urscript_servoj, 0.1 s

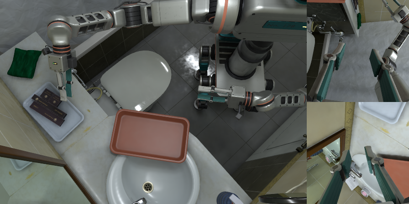R joints -5 73 58 66 -133 105 32, 445 -880 242, 71 -2 -71, -69 23 -69, 30. L joints 44 -2 -64 98 -120 47 32, 371 -311 150, -13 -98 -16, -24 -13 96, 53. Torso joints 238. Camera 762 -508 1230, -30 -2 -95, -6 100 0
servoj([-0.0885, 1.2774, 1.0078, 1.1450, -2.3159, 1.8261, 0.5600]) # right
rq_move(201) # right
servoj([0.7689, -0.0397, -1.1122, 1.7141, -2.0905, 0.8156, 0.5658]) # left
rq_move(161) # left
set_torso([0.238])

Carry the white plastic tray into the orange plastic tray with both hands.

servoj([-0.0901, 1.2901, 1.0031, 1.1096, -2.3276, 1.8320, 0.5921]) # right
servoj([0.7866, -0.0526, -1.1448, 1.6769, -2.0341, 0.7703, 0.5930]) # left
